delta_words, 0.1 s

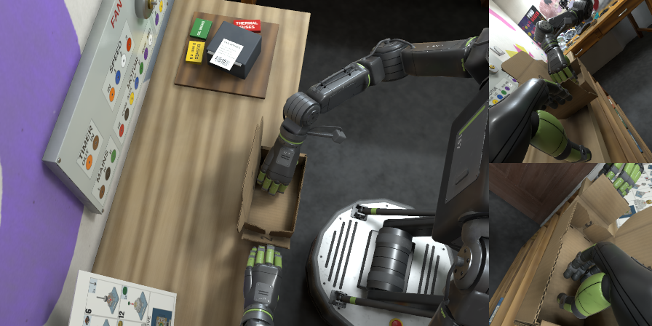R 97 1155 447, -10 99 4, -32 1 -95, 26, tips 15 25 124, 21 64 124, 4 69 125, -13 70 121, -28 72 109. L 62 1100 199, 2 92 39, -19 39 -90, 82, tips 15 0 125, 21 -95 126, 4 -97 125, -12 -96 122, -28 -97 106. Base. Camera 1973, 1 92 39, 100 -1 0

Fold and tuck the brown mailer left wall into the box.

R right 2 down 13 away 3 tipaway 0 open 3t501499501i500505501m500500500r500500500l500500500 L right 6 up 8 away 32 tipaway 3 tipright 1 close 43t501465498i499519500m500509500r500503500l500504501 B500500500
